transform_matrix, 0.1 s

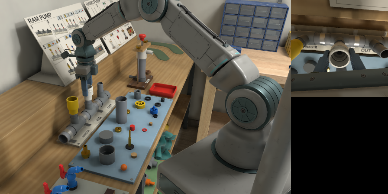R 693 134 923, 0 0 -100, 67 -75 0, 44. Base. Camera -204 589 1433, 67 -57 -48, -64 -77 4
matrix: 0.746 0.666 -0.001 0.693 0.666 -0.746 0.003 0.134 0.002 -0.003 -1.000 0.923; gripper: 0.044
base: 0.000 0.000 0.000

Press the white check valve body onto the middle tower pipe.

matrix: 0.746 0.666 -0.001 0.692 0.666 -0.746 0.003 0.134 0.001 -0.003 -1.000 0.908; gripper: 0.034
